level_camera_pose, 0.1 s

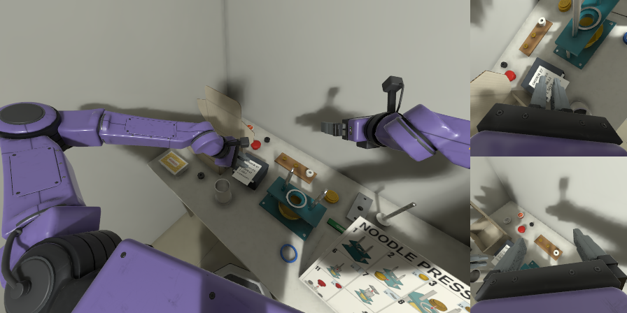R 304 334 374, -1 62 79, 99 -10 9, 94. L 34 513 374, 59 79 18, -22 37 -91, 15. Base. Camera 693, 0 79 62, 100 0 0
R576584344499562579599490509094 L508628344559579518478537409015 B500500500

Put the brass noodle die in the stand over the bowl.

R590612339501575566600497503094
